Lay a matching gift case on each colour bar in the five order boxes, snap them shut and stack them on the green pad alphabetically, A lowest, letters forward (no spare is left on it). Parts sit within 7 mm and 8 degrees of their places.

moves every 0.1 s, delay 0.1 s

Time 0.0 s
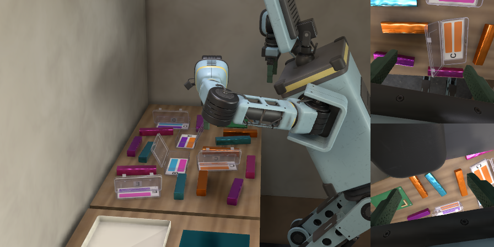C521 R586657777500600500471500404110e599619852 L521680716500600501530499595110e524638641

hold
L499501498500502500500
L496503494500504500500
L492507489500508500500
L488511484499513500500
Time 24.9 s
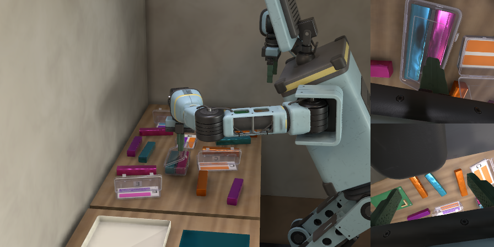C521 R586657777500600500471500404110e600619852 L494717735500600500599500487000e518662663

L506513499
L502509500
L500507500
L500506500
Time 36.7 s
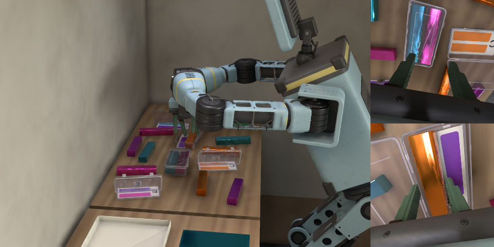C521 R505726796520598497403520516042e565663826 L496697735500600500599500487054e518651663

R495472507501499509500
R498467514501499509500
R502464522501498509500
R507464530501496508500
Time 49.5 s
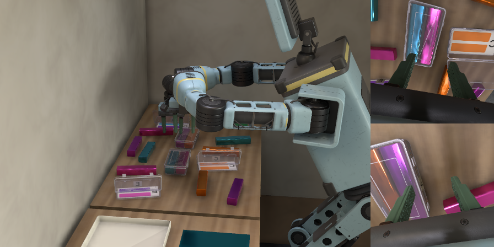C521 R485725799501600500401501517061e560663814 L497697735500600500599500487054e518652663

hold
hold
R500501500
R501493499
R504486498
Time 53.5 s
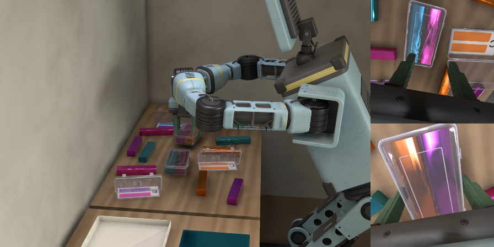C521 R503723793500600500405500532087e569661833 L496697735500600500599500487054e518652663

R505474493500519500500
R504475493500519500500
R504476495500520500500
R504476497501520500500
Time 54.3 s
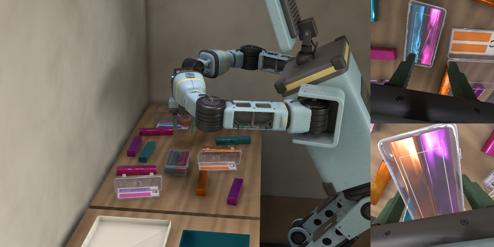C521 R507703791500600500439500580087e570651835 L496697735500600500599500487054e518652663

R503487517500520500500
R502490519500520500500
R502493520500519500500
R502495520500519500500
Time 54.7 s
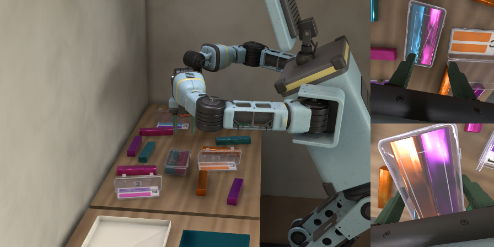C521 R508698799500600500465500594087e573648839 L496697735500600500599500487054e518652663

R502496520501519500500
R501496520501519500500
R501497520500520500500
R501498520500520500500
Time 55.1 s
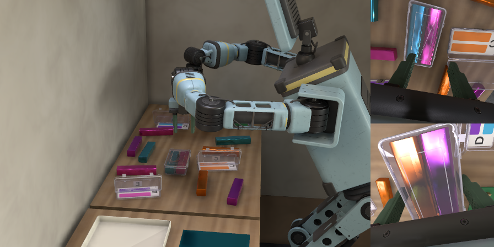C521 R509696808500600500494500600087e577647843 L496697735500600500599500487054e518652663

R501499520500519500500
R501499521500519500500
R501500521500519500500
R501500520500519500500
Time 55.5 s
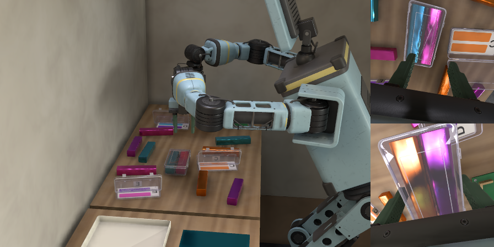C521 R509696815500600500520500598087e580647846 L496697735500600500599500487054e518652663

R502500520501520500500e506498506
R502501520501520500500e507497506
R501501520500519500500e505498505
R501501521500519500500
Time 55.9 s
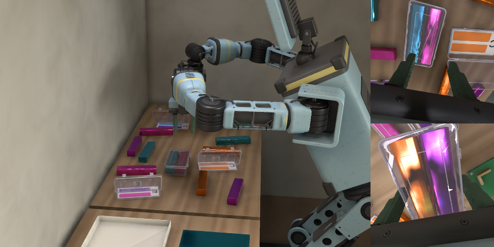C521 R510696824500600500548500588087e583647849 L496697735500600500599500487054e518652663

R502503521500519500500
R501501521500519501500
R502503521500520500500
R502504521501520500500
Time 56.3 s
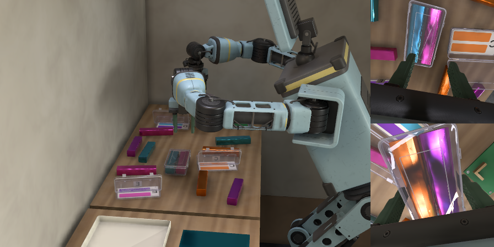C521 R511697834500600500574500568087e586647852 L496697735500600500599500487054e518652663

R502506521501519500500
R502506521500519500500
R502508521500519500500
R503510521500520500500
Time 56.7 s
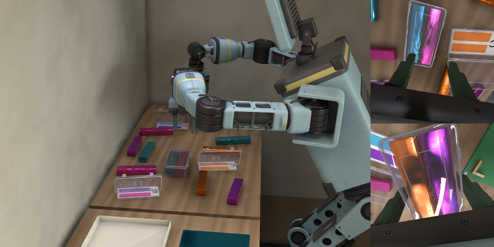C521 R512700844500600500590500543087e588649854 L496697735500600500599500487054e518652663

R504512520500520500500
R504514520501519500500
R504517519501519500500
R504518518500519500500
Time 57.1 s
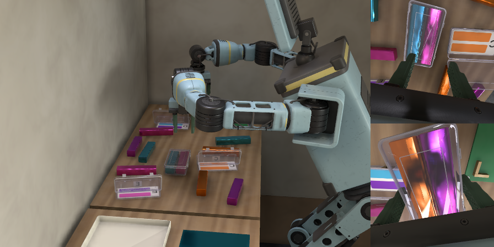C521 R513706852500600500599500515087e590651855 L496697735500600500599500487054e518652663

R504517517500517500500
R503515516500515500500
R502511511500510500500
R501506507500506500500
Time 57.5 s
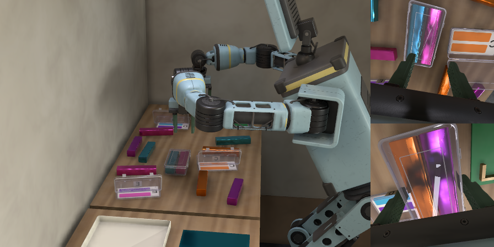C521 R514713859501600500600499492087e591655857 L496697735500600500599500487054e518652663

R501502503
hold
hold
hold
R505499500
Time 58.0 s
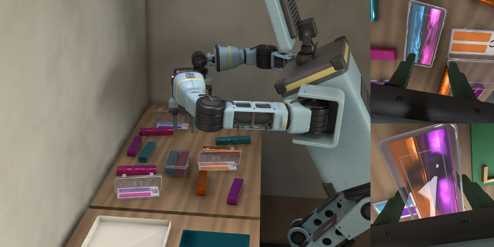C521 R515715861501600500599499487087e592656857 L496697735500600500599500487054e518652663

R513499501
R525499503
R536500503e537496520
R545500504e544495521
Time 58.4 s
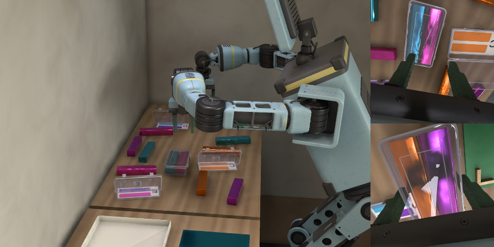C521 R521715861500600500599500487087e598655860 L496697735500600500599500487054e518652663

R550499504500500500500
R551500505
R550504505
R544508504
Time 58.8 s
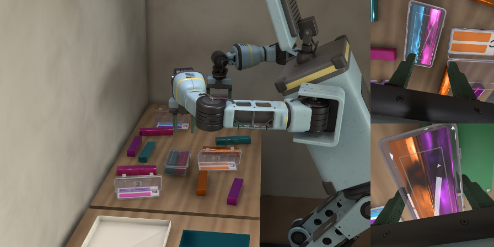C521 R541715863500600500599500487087e618654869 L496697735500600500599500487054e518651663

R537514503
R524520503
R512524502
R504523500
